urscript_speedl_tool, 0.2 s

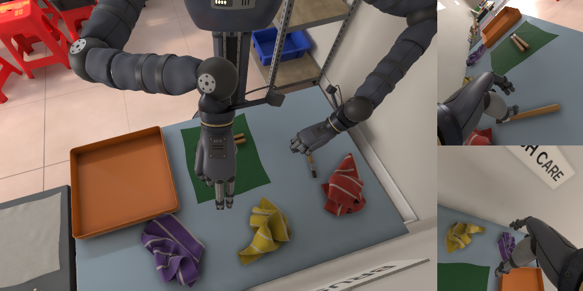R -2 524 187, 0 100 0, -3 0 -100, 96, tips 15 -12 123, 24 105 124, 6 106 125, -10 40 66, -21 39 59. L 265 788 393, 0 100 0, 96 0 28, 31, tips 15 -24 125, 24 -70 126, 7 -70 126, -10 -40 66, -21 -39 60. Base. Camera 847, -3 89 45, 100 3 0

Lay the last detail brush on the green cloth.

speedl(in_tool([0.000, 0.000, 0.000, 0.00, 0.00, 0.00]), a=5) # right
rq_move(0) # right
set_thumb([0.000, 0.000, 0.000]) # right
set_index([0.000, 0.000, 0.000]) # right
set_middle([0.000, 0.000, 0.000]) # right
set_ring([0.000, 0.000, 0.000]) # right
set_little([0.000, 0.000, 0.000]) # right
speedl(in_tool([-0.036, 0.092, 0.020, 0.00, -0.01, 0.53]), a=5) # left
rq_move(172) # left
set_thumb([0.000, 0.000, 0.000]) # left
set_index([0.000, 0.000, 0.000]) # left
set_middle([0.000, 0.000, 0.000]) # left
set_ring([0.000, 0.000, 0.000]) # left
set_little([0.000, 0.000, 0.000]) # left
set_base([0.000, 0.000, 0.00])
